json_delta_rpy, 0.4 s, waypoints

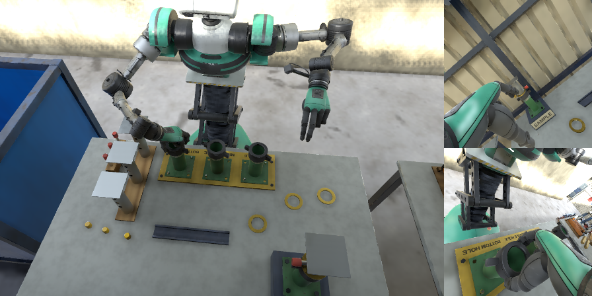R 455 -99 177, 1 0 -100, -65 76 0, 70, tips 15 6 125, 24 91 126, 6 90 125, -10 40 66, -21 39 59. L 491 371 392, 48 -4 -88, -87 8 -48, 95, tips 15 8 124, 23 -102 126, 6 -102 125, -10 -40 66, -22 -39 59. Base. Camera 1081 197 1074, -58 -9 -81, -14 99 -1

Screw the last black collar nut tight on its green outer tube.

{"right": {"position": {"x": -0.7, "y": 0.1, "z": -0.5}, "rotation": {"roll": -0.1, "pitch": 0.0, "yaw": -14.1}, "grip": 0.55, "thumb": {"thumb_x": 3.0, "thumb_y": 41.8, "thumb_z": -9.0}, "index": {"index_x": -1.7, "index_y": -22.7, "index_z": -2.3}, "middle": {"middle_x": -1.0, "middle_y": -21.0, "middle_z": -4.0}, "ring": {"ring_x": 0.0, "ring_y": 0.0, "ring_z": -4.6}, "little": {"little_x": 1.0, "little_y": 1.0, "little_z": -4.3}}, "left": {"position": {"x": -0.1, "y": 0.0, "z": 0.0}, "thumb": {"thumb_x": 0.7, "thumb_y": 0.0, "thumb_z": 0.1}, "index": {"index_x": 0.1, "index_y": 0.1, "index_z": 0.0}, "middle": {"middle_x": -0.6, "middle_y": 0.2, "middle_z": -0.1}, "ring": {"ring_x": 0.0, "ring_y": -0.1, "ring_z": -0.2}, "little": {"little_x": 0.1, "little_y": 0.0, "little_z": 0.0}}, "base": {"forward": 0.1, "left": -0.2, "turn_left": 0.0}}
